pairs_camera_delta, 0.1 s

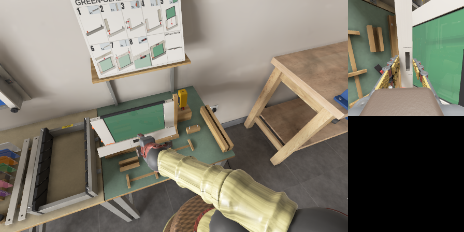R -157 121 806, -39 -6 92, -20 -97 -15, 40. Base. Head -19 52. Camera 866, 0 -62 -78

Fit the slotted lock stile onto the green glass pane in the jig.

position x=-3 y=-13 z=-8 rotation rx=+4.5 ry=-0.1 rz=+1.4 grip=-9 | base forward=+0 left=+0 turn_left=+0.0
